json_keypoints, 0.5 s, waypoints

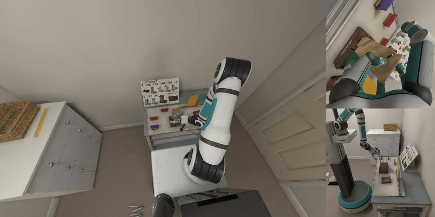R 467 -24 209, 53 46 -71, 84 -19 50, 28, tips 0 12 130, 76 -25 146, 14 23 149, -15 23 149, -76 -25 147. Base. Camera 14 175 1050, 57 -9 -82, -15 -99 0
{"arm": {"points": [403.5, -79.3, 293.9, 447.0, -19.2, 196.5, 487.6, -28.5, 220.9], "thumb": [0.0, 12.3, 130.4], "index": [75.7, -24.9, 146.4], "middle": [14.2, 23.0, 149.2], "ring": [-14.7, 22.8, 149.1], "little": [-75.9, -24.9, 146.5]}, "base": [0.0, 0.0, 0.000]}

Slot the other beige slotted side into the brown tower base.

{"arm": {"points": [404.0, -83.5, 282.1, 455.6, -22.6, 190.9, 483.2, -29.1, 208.2], "thumb": [0.0, 17.4, 125.7], "index": [76.2, -24.8, 146.4], "middle": [13.7, 14.1, 146.2], "ring": [-12.8, 13.6, 146.3], "little": [-76.4, -24.8, 146.3]}}
